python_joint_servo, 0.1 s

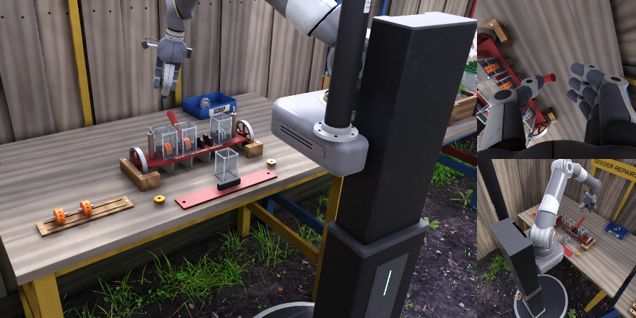R joints -37 52 -35 82 30 59 -7, 716 206 217, 13 16 -98, 92 -40 5, 47, tips 0 -36 176, 30 34 178, 0 34 178, -30 34 178. Torso joints 898. Base. Camera -634 756 719, 74 -48 -47, -52 -85 4
arm.servo_j([-0.644, 0.909, -0.614, 1.429, 0.527, 1.038, -0.122])
arm.gripper.move(0.047)
arm.move_thumb(0.000, -0.036, 0.176)
arm.move_index(0.030, 0.034, 0.178)
arm.move_middle(0.000, 0.034, 0.178)
arm.move_ring(-0.030, 0.034, 0.178)
torso.move(0.898)
base.move(0.000, 0.000, 0.000)

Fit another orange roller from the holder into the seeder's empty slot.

arm.servo_j([-0.750, 0.891, -0.635, 1.463, 0.479, 1.066, -0.133])
arm.move_ring(-0.030, 0.033, 0.178)
